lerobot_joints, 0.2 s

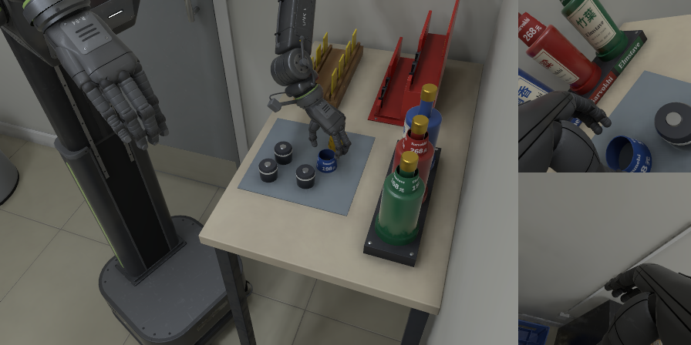R joints 134 41 -116 98 93 -69 55, 564 -175 490, 0 0 -100, 100 0 0, 81, tips 13 -10 103, 18 89 104, 3 90 105, -11 90 102, -24 88 86. L joints 67 59 -108 106 20 -49 91, 492 272 59, 0 0 -100, -99 -11 0, 51, tips 13 -8 105, 20 -71 105, 5 -71 105, -8 -34 56, -18 -33 50. Torso joints 923. Base. Camera 984 -358 823, -53 45 -72, 71 69 -9
{"right_j1.pos": 134.3, "right_j2.pos": 41.3, "right_j3.pos": -115.8, "right_j4.pos": 98.0, "right_j5.pos": 92.7, "right_j6.pos": -68.5, "right_j7.pos": 55.0, "right_grip.pos": 100, "right_thumb_x.pos": 12.5, "right_thumb_y.pos": -10.4, "right_thumb_z.pos": 103.3, "right_index_x.pos": 17.8, "right_index_y.pos": 89.0, "right_index_z.pos": 104.3, "right_middle_x.pos": 3.3, "right_middle_y.pos": 89.6, "right_middle_z.pos": 105.3, "right_ring_x.pos": -10.5, "right_ring_y.pos": 89.9, "right_ring_z.pos": 102.2, "right_little_x.pos": -23.7, "right_little_y.pos": 87.8, "right_little_z.pos": 85.8, "left_j1.pos": 67.2, "left_j2.pos": 58.6, "left_j3.pos": -108.4, "left_j4.pos": 105.6, "left_j5.pos": 19.7, "left_j6.pos": -49.0, "left_j7.pos": 90.7, "left_grip.pos": 63, "left_thumb_x.pos": 12.5, "left_thumb_y.pos": -7.6, "left_thumb_z.pos": 104.8, "left_index_x.pos": 20.3, "left_index_y.pos": -70.8, "left_index_z.pos": 105.4, "left_middle_x.pos": 5.0, "left_middle_y.pos": -71.5, "left_middle_z.pos": 105.3, "left_ring_x.pos": -8.4, "left_ring_y.pos": -33.6, "left_ring_z.pos": 55.5, "left_little_x.pos": -17.7, "left_little_y.pos": -33.3, "left_little_z.pos": 49.9, "t1.pos": 922.8, "forward.pos": 0.0, "left.pos": 0.0, "turn_left.pos": 0.0}

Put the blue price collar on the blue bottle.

{"right_j1.pos": 134.3, "right_j2.pos": 41.3, "right_j3.pos": -115.8, "right_j4.pos": 98.1, "right_j5.pos": 92.7, "right_j6.pos": -68.5, "right_j7.pos": 55.0, "right_grip.pos": 100, "right_thumb_x.pos": 12.5, "right_thumb_y.pos": -10.3, "right_thumb_z.pos": 103.3, "right_index_x.pos": 17.8, "right_index_y.pos": 89.0, "right_index_z.pos": 104.3, "right_middle_x.pos": 3.3, "right_middle_y.pos": 89.6, "right_middle_z.pos": 105.3, "right_ring_x.pos": -10.6, "right_ring_y.pos": 89.9, "right_ring_z.pos": 102.2, "right_little_x.pos": -23.7, "right_little_y.pos": 87.8, "right_little_z.pos": 85.8, "left_j1.pos": 64.2, "left_j2.pos": 56.8, "left_j3.pos": -108.1, "left_j4.pos": 102.2, "left_j5.pos": 17.0, "left_j6.pos": -47.3, "left_j7.pos": 92.7, "left_grip.pos": 54, "left_thumb_x.pos": 12.5, "left_thumb_y.pos": -11.6, "left_thumb_z.pos": 104.8, "left_index_x.pos": 20.3, "left_index_y.pos": -65.8, "left_index_z.pos": 105.4, "left_middle_x.pos": 5.0, "left_middle_y.pos": -66.5, "left_middle_z.pos": 105.3, "left_ring_x.pos": -8.5, "left_ring_y.pos": -33.7, "left_ring_z.pos": 55.0, "left_little_x.pos": -17.5, "left_little_y.pos": -33.3, "left_little_z.pos": 49.9, "t1.pos": 922.8, "forward.pos": 0.0, "left.pos": 0.0, "turn_left.pos": 0.0}
